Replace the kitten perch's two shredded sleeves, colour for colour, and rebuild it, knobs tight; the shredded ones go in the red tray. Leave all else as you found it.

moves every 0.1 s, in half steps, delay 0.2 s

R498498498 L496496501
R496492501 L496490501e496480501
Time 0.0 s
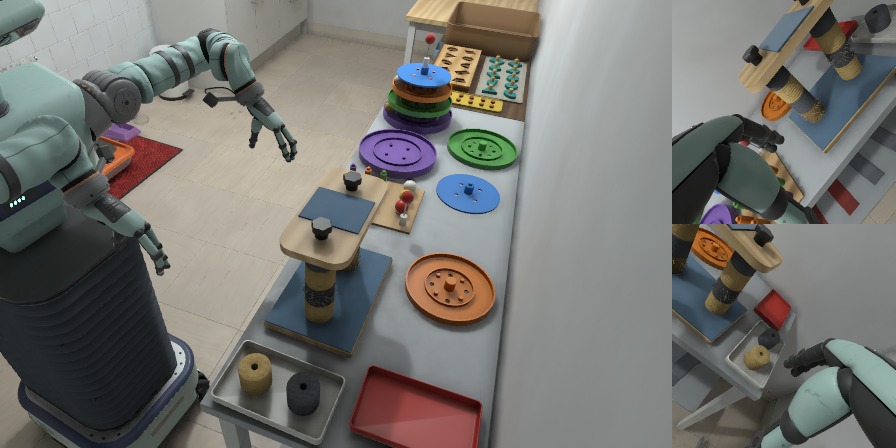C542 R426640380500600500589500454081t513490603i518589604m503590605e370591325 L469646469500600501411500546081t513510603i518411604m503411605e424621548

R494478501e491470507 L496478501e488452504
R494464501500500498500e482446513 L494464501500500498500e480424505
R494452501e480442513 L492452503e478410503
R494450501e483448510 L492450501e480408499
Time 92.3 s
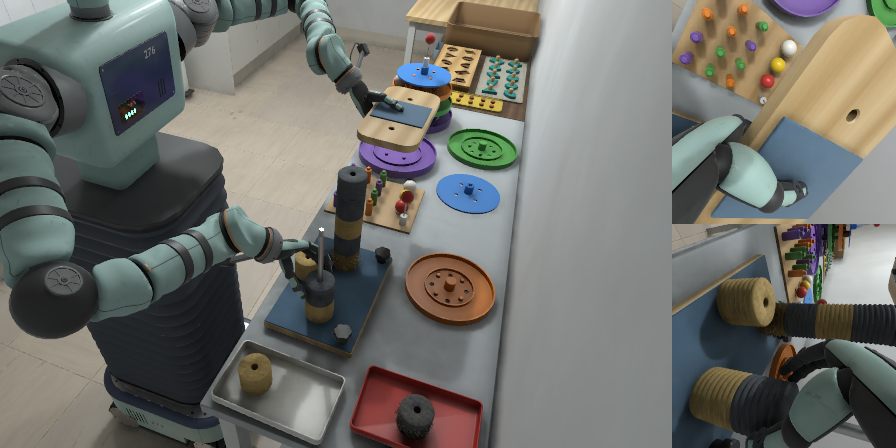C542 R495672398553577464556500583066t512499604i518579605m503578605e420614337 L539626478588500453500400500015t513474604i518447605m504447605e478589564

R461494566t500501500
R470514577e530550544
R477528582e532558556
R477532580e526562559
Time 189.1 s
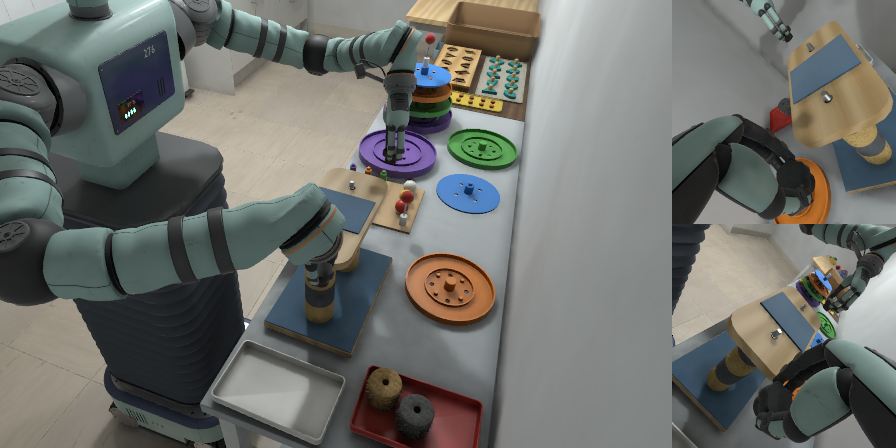C542 R499630369500600499534501594029t513518605i518560605m503561605e422593333 L532629449501600501488499599028t514481604i518441605m503440605e493613528

R499496593500520500500t502527491i499483495 L434496434498448502500t501475492i499517495m501510497e512488456
R500504573502514500500 L447504449500460502500t501480495i500513497m501508498e508492456
R498514547502508500500 L465514468500474500500t500485497i500510498m501506499e502502469
R497514523 L482512484498488500500t500489498i500508499m501505499
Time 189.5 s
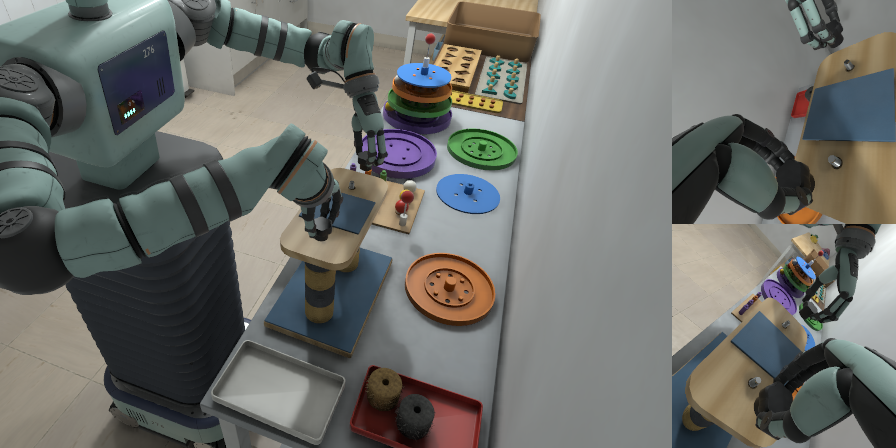C542 R498626389500600499549501587028t513519604i517559605m504560605e425591335 L517626435501600500449500586028t514481604i517441605m503440605e495611522

R497506508500502500500t502523493i500485496m500492498 L492506497t499491499i499506499m501504499
R499498504t501522494i500486497 Lt500493499i499504499
Rt501520494i500487497m500493498 Lm500503499
Rt501519495i499488497 Lt500493499i500503499
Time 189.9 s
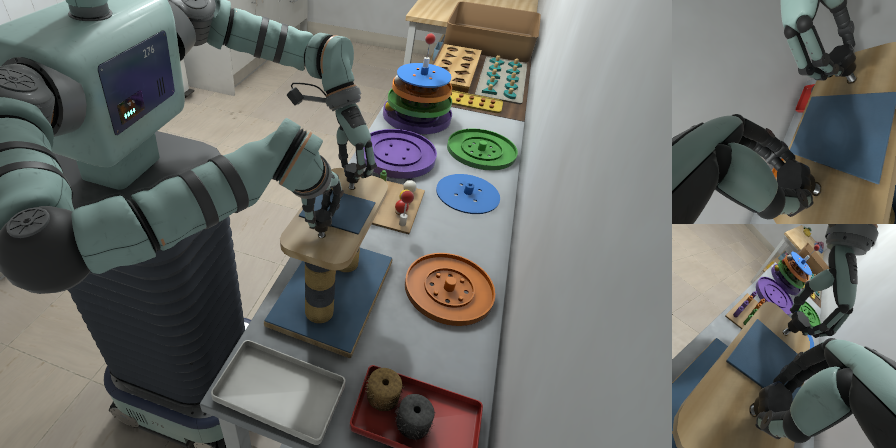C542 R498629396500600500553500585029t513519605i517559605m504560605e427592336 L513629430500600500439500579030t513483605i518441606m504440606e495611518

Rt501516496i499489497m501493498 Lt500491498i500504499
Rt501515496i499490497m501494498 Lt501487497i500507498m500505498
R500498500 Lt501483496i499510498m501506498
Rt501517496 L498496500500498500500t501479494i499513496m501508497
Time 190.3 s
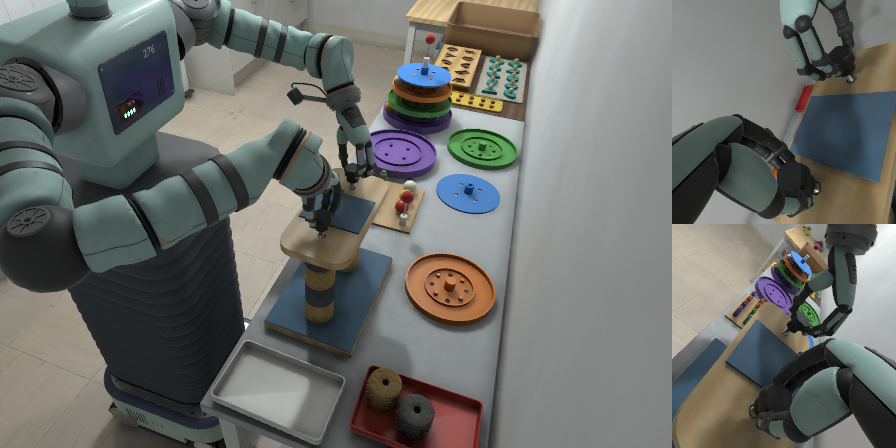C542 R498629396500600500553500585029t513518605i518559605m503561605e427592336 L513629430500600500439500579030t513483605i518441606m503440606e495611518

Rt502523493i499486496m500492497 Lt502474492i499516495m501510497
Rt503529490i499482495m500490497 L498498502500500500500
Rt503531489i499481494m500489497
R498498500 Lt502475492
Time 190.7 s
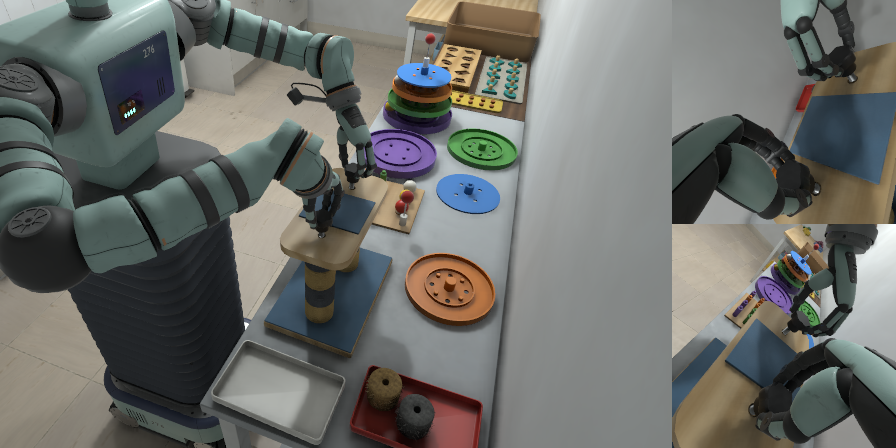C542 R499629396500600500553500585029t513518604i518559605m504560605e427592336 L513629430500600500438500579029t512482605i517441605m504440605e495611518

R498504500t503529490 L496504503t502477493i500514496m500509497
R496510503t502526491i499483495m501490497 L496512503t502478494i500513497
R496514503t502523493i499486496m501492497 L496514503t502480495i499512497m500508498
R498512500t501518495i500488497m501493498 L496512503t501481495i499511497
